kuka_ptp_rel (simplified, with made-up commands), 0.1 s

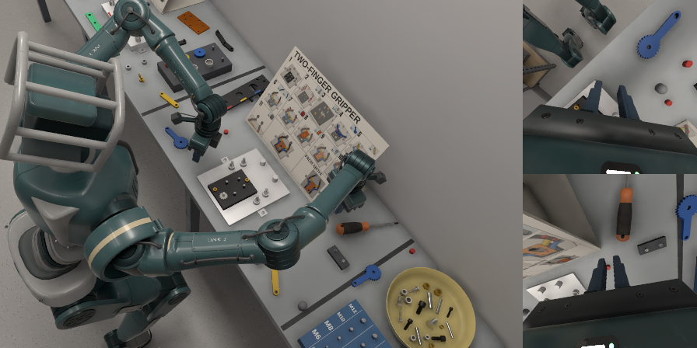R joints 108 37 -115 57 -71 87 -154, 591 -336 906, 0 -1 -100, -16 -99 1, 13. L joints 119 12 -117 104 -58 72 22, 363 23 877, -13 8 -99, 81 58 -6, 28. Torso joints 280. Base. Camera -42 -629 1995, 39 38 -84, 81 -57 13

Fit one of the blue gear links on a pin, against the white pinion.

L: PTP_REL {A1 0.72, A2 5.04, A3 -0.75, A4 4.07, A5 -2.76, A6 -0.18, A7 -4.73}
